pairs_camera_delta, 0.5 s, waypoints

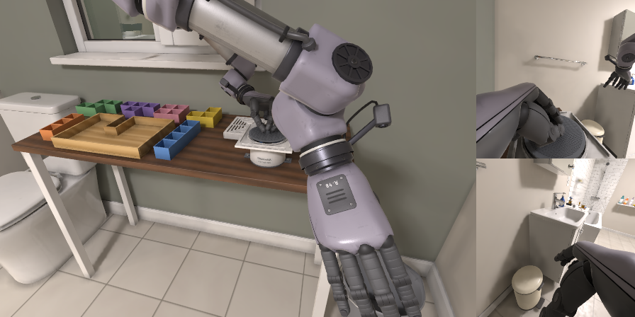R 180 133 338, 46 79 41, -11 51 -85, 96, tips 15 -12 123, 26 105 124, 5 106 125, -16 106 122, -40 102 103. L 82 -89 780, 7 94 -33, -89 20 40, 4, tips 16 -38 124, 21 -52 125, 5 -62 125, -12 -43 56, -28 -40 51. Base. Camera 427, -3 -86 -51

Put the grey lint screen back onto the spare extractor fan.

R: position x=+0 y=+0 z=+0 rotation rx=+0.0 ry=+0.0 rz=+0.0 thumb thumb_x=+0 thumb_y=+0 thumb_z=+0 | L: position x=+0 y=+7 z=+4 rotation rx=-0.2 ry=+0.0 rz=+0.1 grip=-4 thumb thumb_x=+1 thumb_y=-7 thumb_z=-2 index index_x=+0 index_y=+2 index_z=-1 middle middle_x=+0 middle_y=+7 middle_z=-3 ring ring_x=+0 ring_y=+0 ring_z=+0 little little_x=+0 little_y=+0 little_z=+0 | base forward=+0 left=+0 turn_left=+0.0
